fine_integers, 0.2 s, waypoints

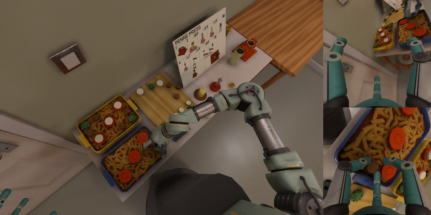R 440 30 64, 4 47 -88, 90 36 23, 35, tips 0 -25 147, 21 12 145, -23 13 146. L 442 462 248, 57 -74 -34, -81 -58 -9, 142, tips 0 82 147, 71 -41 147, -71 -41 147. Base. Camera 336 96 840, 29 -25 -92, -50 -86 7
44032,2953,6426,-15308,-23968,-6319,3489,0,-2546,14668,2075,1204,14544,-2349,1306,14617,44237,46190,24752,19729,-10960,14529,14210,0,8201,14657,7109,-4105,14652,-7108,-4103,14653,0,0,0

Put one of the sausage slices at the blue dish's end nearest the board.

44039,2952,6404,-15321,-23968,-6315,3696,0,-2748,14671,2225,1254,14544,-2500,1357,14621,44231,46221,24737,19726,-10951,14528,14210,0,8202,14656,7110,-4106,14652,-7111,-4105,14652,8,11,2
